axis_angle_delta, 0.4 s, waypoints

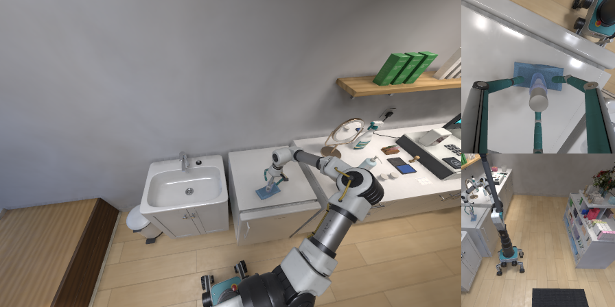R 515 -437 944, 0 0 -100, 27 96 0, 69, tips 0 -41 199, 35 21 199, -35 20 199. Base. Head -17 49. Camera 95 -34 1854, 63 -19 -75, -30 -95 0

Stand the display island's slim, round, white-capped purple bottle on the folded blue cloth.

position: -1.5 1.2 10.3; gripper: 7.0; thumb: 0.0 0.0 0.0; index: 0.0 0.0 0.0; middle: 0.0 0.0 0.0
base: 0.0 0.0 0.0
